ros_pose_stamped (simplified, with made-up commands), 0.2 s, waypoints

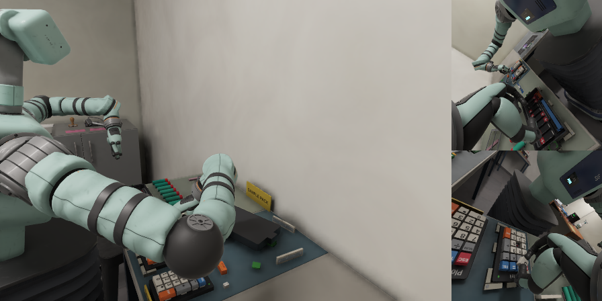R 364 -245 865, 1 0 -100, -68 73 -1, 5, tips 15 26 90, 15 50 92, 6 38 54. L 361 198 955, 0 0 -100, 14 99 0, 17, tips 14 -19 91, 14 -60 92, 5 -37 62. Base. Camera 22 -784 1297, 64 71 -30, 75 -67 2
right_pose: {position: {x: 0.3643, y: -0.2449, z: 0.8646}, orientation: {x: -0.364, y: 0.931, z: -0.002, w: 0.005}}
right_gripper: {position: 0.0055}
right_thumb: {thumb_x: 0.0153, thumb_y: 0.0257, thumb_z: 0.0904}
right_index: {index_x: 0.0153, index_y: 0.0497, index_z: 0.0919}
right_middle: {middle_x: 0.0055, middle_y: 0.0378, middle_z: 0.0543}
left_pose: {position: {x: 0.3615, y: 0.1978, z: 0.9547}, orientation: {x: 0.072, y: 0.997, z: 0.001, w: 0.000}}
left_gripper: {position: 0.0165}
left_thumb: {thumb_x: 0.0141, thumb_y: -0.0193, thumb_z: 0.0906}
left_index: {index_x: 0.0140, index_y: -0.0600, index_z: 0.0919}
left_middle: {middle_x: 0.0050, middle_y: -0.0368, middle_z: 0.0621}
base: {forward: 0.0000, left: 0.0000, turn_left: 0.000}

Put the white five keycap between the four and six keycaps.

right_pose: {position: {x: 0.3387, y: -0.2286, z: 0.8643}, orientation: {x: -0.494, y: 0.869, z: 0.000, w: 0.001}}
right_gripper: {position: 0.0000}
right_thumb: {thumb_x: 0.0147, thumb_y: 0.0294, thumb_z: 0.0892}
right_index: {index_x: 0.0160, index_y: 0.0453, index_z: 0.0898}
right_middle: {middle_x: 0.0056, middle_y: 0.0378, middle_z: 0.0542}
left_pose: {position: {x: 0.3615, y: 0.1978, z: 0.9546}, orientation: {x: 0.072, y: 0.997, z: 0.001, w: 0.001}}
left_gripper: {position: 0.0169}
left_thumb: {thumb_x: 0.0138, thumb_y: -0.0185, thumb_z: 0.0910}
left_index: {index_x: 0.0133, index_y: -0.0605, index_z: 0.0925}
left_middle: {middle_x: 0.0047, middle_y: -0.0368, middle_z: 0.0619}
